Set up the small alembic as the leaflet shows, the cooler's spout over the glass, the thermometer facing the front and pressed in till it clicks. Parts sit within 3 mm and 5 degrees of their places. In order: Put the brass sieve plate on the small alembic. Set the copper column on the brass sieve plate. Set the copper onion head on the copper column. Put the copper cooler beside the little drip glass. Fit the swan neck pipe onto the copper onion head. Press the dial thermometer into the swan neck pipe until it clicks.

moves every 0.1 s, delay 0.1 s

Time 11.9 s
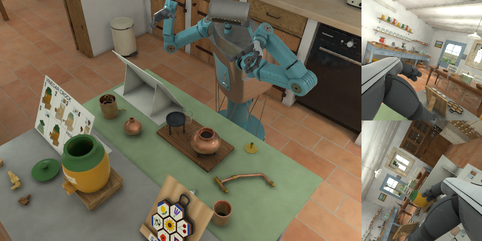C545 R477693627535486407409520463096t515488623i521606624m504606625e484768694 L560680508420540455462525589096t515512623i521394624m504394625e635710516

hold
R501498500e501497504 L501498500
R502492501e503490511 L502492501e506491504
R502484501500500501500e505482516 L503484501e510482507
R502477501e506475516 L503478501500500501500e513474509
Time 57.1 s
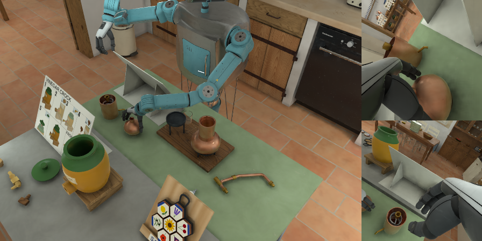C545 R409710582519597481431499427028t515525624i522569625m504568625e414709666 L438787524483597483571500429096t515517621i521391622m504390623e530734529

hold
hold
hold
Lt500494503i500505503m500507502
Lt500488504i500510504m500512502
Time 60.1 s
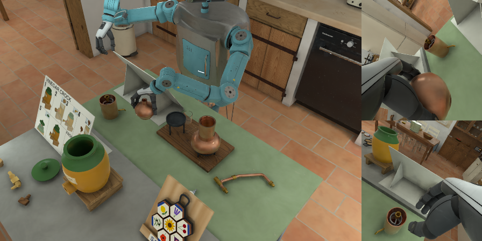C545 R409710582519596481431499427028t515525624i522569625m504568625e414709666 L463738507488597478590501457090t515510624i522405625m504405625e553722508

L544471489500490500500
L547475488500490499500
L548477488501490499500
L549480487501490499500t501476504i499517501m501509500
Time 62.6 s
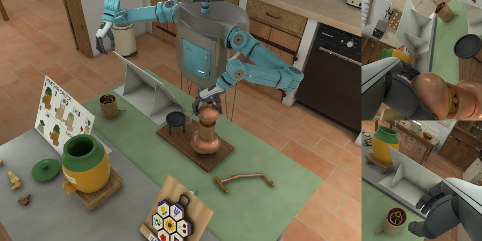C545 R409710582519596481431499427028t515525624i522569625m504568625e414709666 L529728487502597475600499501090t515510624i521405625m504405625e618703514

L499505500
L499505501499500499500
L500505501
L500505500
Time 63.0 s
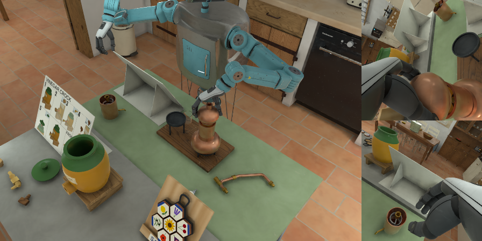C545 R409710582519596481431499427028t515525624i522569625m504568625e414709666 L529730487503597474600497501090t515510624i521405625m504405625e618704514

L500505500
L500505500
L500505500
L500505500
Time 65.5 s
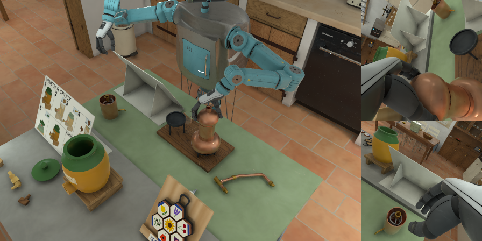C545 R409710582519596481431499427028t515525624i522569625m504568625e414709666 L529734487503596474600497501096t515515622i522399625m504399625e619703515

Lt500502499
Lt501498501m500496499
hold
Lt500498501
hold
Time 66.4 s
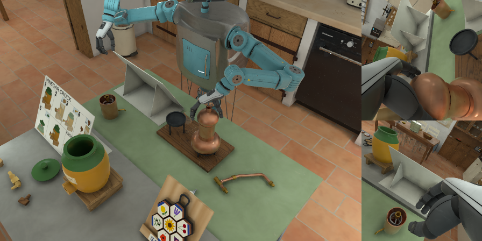C545 R409710582519596481431499427028t515525624i522569625m504568625e414709666 L529733487503596474600497501096t515515622i522391622m504390624e619703514

L499474508
L499472508
L499475506
L500482504
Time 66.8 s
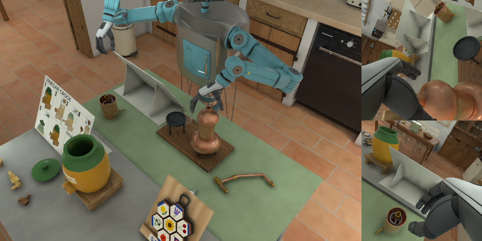C545 R409710582519597481431499427028t515525624i522569625m504568625e414709666 L529723491503596474600497501096t515515621i522391622m504390624e615704512

L500491502
L500497501
hold
hold
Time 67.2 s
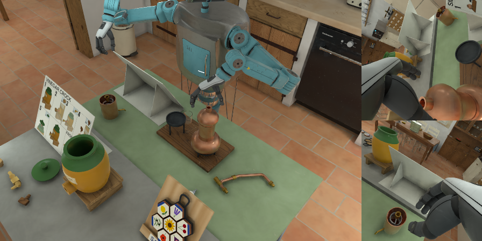C545 R409710582519596481431499427028t515525624i522569625m504568625e414709666 L529719491503596474600497501096t515515621i522391622m504390624e614704511

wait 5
L495490500500502500500t500505497i500495497m500495497
L490479499499504500500t500506496m500494496
L480469496498506501500i500495497
L472464493497507501500m500498499
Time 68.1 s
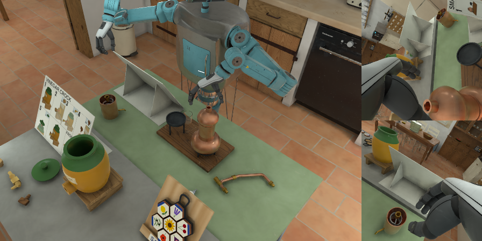C545 R409710582519597482431499428028t515525624i522569625m504568625e414709666 L527715491502596473600497498096t515519619i522387620m504386621e609706509

L466462490497507501500
L462464489497507501500
L461467489496507501500
L463470491496507501500
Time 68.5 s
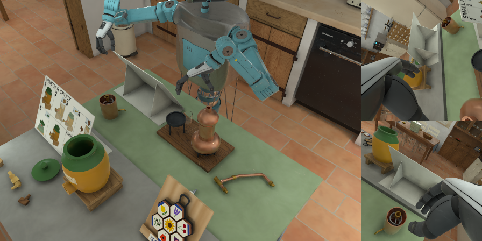C545 R409710582518597482431499428028t515525624i522569625m504568625e414709666 L511698487497595470599499487096t515521618i522385619m504384620e581702500

L471476494497506500500
L479483496498504500500
L489491498
hold
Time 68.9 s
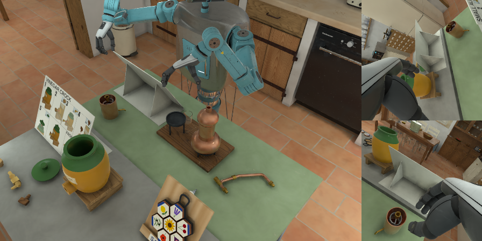C545 R409710582519597482431499428028t515525624i522569625m504568625e414709666 L500689484495594467598498480096t515521618i522385619m504384620e571696500

hold
hold
B500501498
B499503491
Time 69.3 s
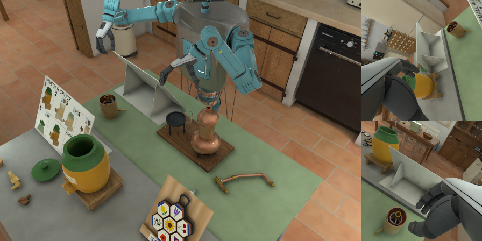C545 R409710582519596481431499427028t515525624i522569625m504568625e414709666 L500689484495594467598498480096t515521618i522385619m504384620e570696500

R500500500 B497507480
B495510469
B494514460
L500500500 B493517452
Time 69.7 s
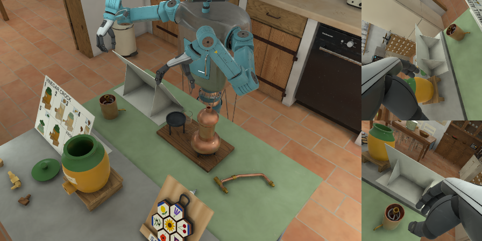C545 R410710591517596480426499433028t515525624i522569625m504568625e422709676 L493689486492594467596498473096t515521618i522385619m504384620e562696497

B492520444
B491522437
B490524431
B490525426
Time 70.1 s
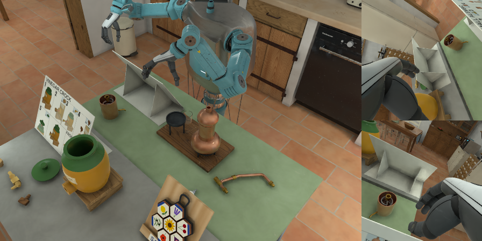C545 R413710612513596477415499447028t515525624i522569625m504568625e442709694 L476689494487594469590498456096t515521618i522385619m504384620e546696492

B490526424
B489527423
B489527422
B490527423
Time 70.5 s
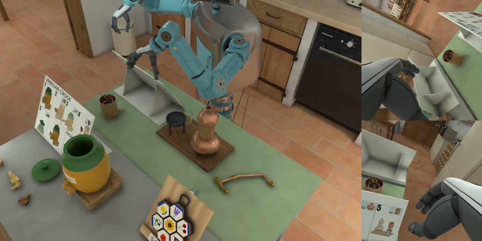C545 R424710638508596475405499468028t515525624i522569625m504568625e472709712 L457689509480594473577498436096t515521618i522385619m504384620e524696490

B490526426
B490524430
B491522435
B492520442
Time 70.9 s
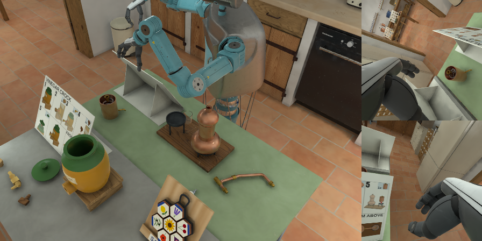C545 R439710660502596474400499490028t515525624i522569625m504568625e501709721 L443689527474594478561498421096t515521618i522385619m504384620e504696494

B493517450
B494514458
B495511467
B496508477
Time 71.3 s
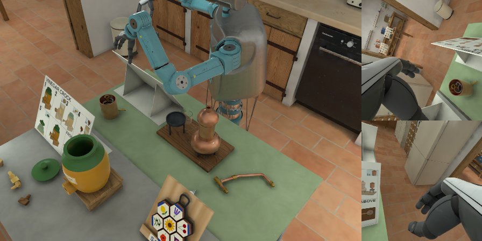C545 R452710672498596474400499505028t515525624i522569625m504568625e520709724 L436689540471594482548498412096t515521618i522385619m504384620e493696498

B498504488
hold
hold
hold
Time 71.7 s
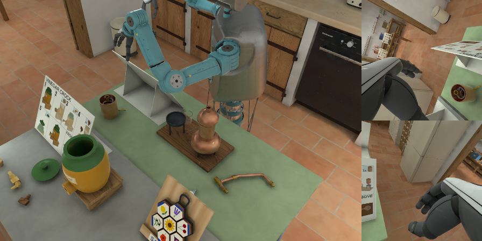C545 R455710675497596474400499508028t515525624i522569625m504568625e523709724 L435689543471594483545498411096t515521618i522385619m504384620e491696498

hold
L496511503500501501500
L491524506500503501500
L486538509499504501500
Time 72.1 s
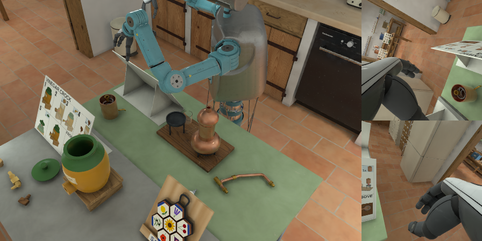C545 R455710675497596474400499508028t515525624i522569625m504568625e523709724 L433692544470594483545498410096t515521618i522385619m504384620e491699498

L483546511499504502500
L482550512500505502500
L481551512500505502500
L481552512500505503500
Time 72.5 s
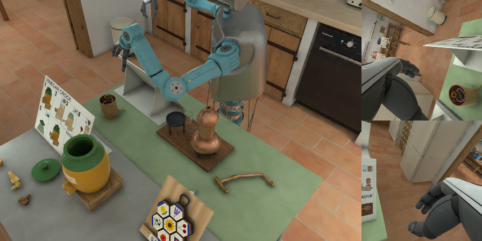C545 R455710675497596474400499508028t515525624i522569625m504568625e523709724 L426711548467593485538499408096t515521618i522385619m504384620e493710499

L481553512500505503500
L481552513500505503500
L482552514500505502500
L483550514499505502500
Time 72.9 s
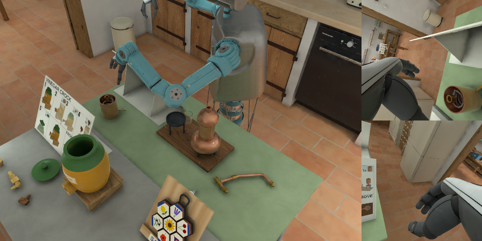C545 R455710675497597474400499508028t515525624i522569625m504568625e523709724 L418733554462592487532500405096t515521618i522385619m504384620e494720502

L484547512499504502500
L487538508500503502500
L490527505500502502500
L495514502
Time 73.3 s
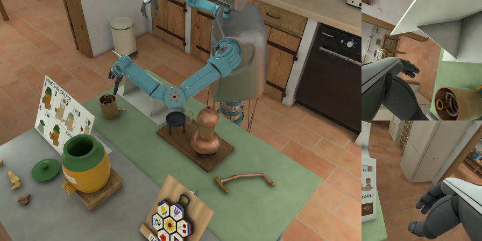C545 R454710675497597474400499508028t515525624i522569625m504568625e523709724 L412751558460591489526500404096t515521618i522385619m504384620e494727507

hold
hold
hold
L500500500
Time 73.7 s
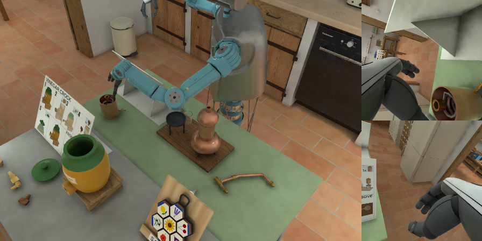C545 R455710675497596474400499508028t515525624i522569625m504568625e523709724 L411753559459590489526500403096t515521618i522385619m504384620e494727507

L499502500t500498502i500503502m500503502
L496509499t500496503i500505503m500505503
L493517499i500505503m500505503
L491522498t500496502i500505503m500505503
L491522498t500496501i500502501m500501500
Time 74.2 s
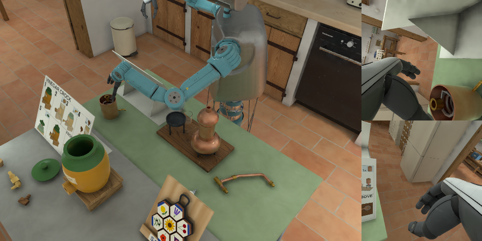C545 R455710675497596474400499508028t515525624i522569625m504568625e523709724 L409758558459591489526500403096t515518620i522390622m504389623e494729509

L492520498501500500500t500490503i499506502m500503500
L493519498t500499500i500501500m500501500
L493519498500500500500t500495501i500505502m500503501
L493518498t501489502i500509502m500505501
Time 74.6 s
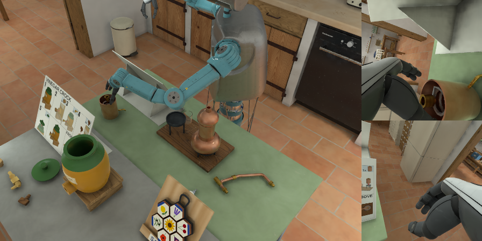C545 R455710675497597474400499508028t515525624i522569625m504568625e523709724 L405766557459591490526501403096t515512622i521394623m504392624e493731512

L494517499t501484503i499512503m500507501
L494515499t500507499i500494498m500497500
L496509499t500512498m500495500
Lt500513497i500490497
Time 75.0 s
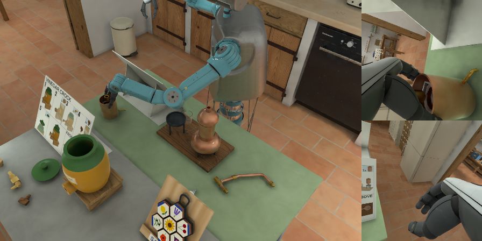C545 R455710675497597474400499508028t515525624i522569625m504568625e523709724 L403773557459591489526500403096t515508624i521397625m504394625e493732515

L500500500t500504499i500497500
hold
hold
Lt500493502i500506502m500506500
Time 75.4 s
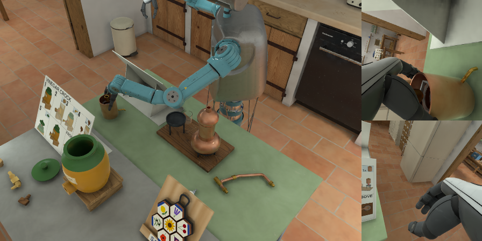C545 R455710675497596474400499508028t515525624i522569625m504568625e523709724 L403773557459591489526500403096t515515622i521393624m504392625e493732515

Lt500488503i500510502m500512501
Lt500488502i500501500
Lt500497501i500495499
Lm500505500
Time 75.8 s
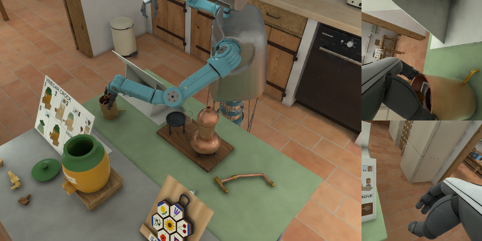C545 R455710675497596474400499508028t515525624i522569625m504568625e523709724 L403773557459591489526500403091t515507624i521399626m504403625e493732515

Lt500497501i500499500m500500499
Lt500487502i500506502m500502500
Lt500477502i500513503m500505500
Lt501473501i500516503m500510500
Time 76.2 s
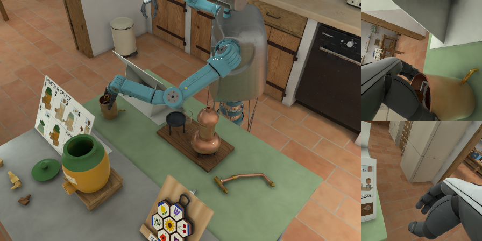C545 R455710675497596474400499508028t515525624i522569625m504568625e523709724 L403773557459591489526500403088t515503625i521398625m504403625e493732515

Lt501476501m500511500
Lm500512500
Li499510502
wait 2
L500489501
L500477502
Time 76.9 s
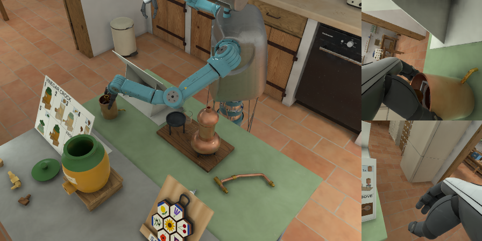C545 R454710675497596474400499508028t515525624i522569625m504568625e523709724 L403773557460591489526500403084t516502625i521402626m504404625e493731515

L499462504500498500500
L499454507500496500500
L499449510500495500500t499476500
L499449512500495500500
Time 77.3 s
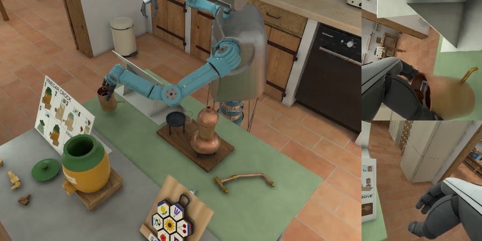C545 R454710675497596474400499508028t515525624i522569625m504568625e523709724 L402755559460591487530500405084t516502625i521402626m504404625e490725514

L498449514500496500500
L498448514500496500500e488474507
L499449515500495500500e488473509
L499449515500495500500e488472512
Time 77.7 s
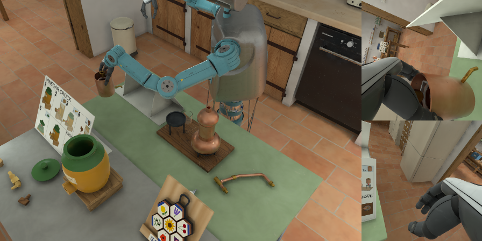C545 R454710675497597474400499508028t515525624i522569625m504568625e523709724 L402734565461591484537500407084t516502625i521402626m504404625e484715517

L498449515500496500500t498476501
L498449514500496500500
L499449515500495500500
L499450515500495501500
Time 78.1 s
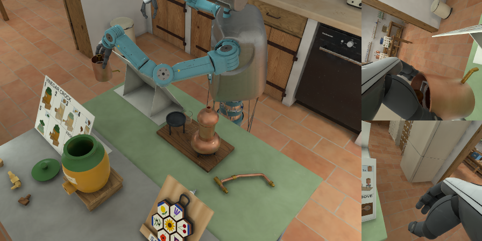C545 R454710675497597474400499508028t515525624i522569625m504568625e523709724 L401713571462591482543500410084t515502625i521402626m504404625e480702525

L499451514500495501500
L498455512500496500500
L499464510500497500500
L500475508500497501500
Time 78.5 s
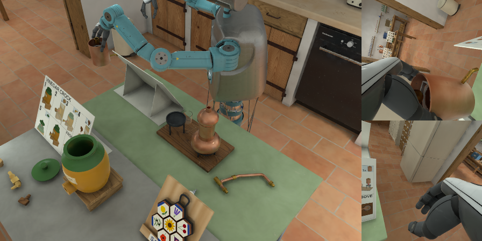C545 R454710675497597474400499508028t515525624i522569625m504568625e523709724 L400695576463591480548500412084t515502625i521402626m504404625e478689534

L500487504
L500495501
hold
hold
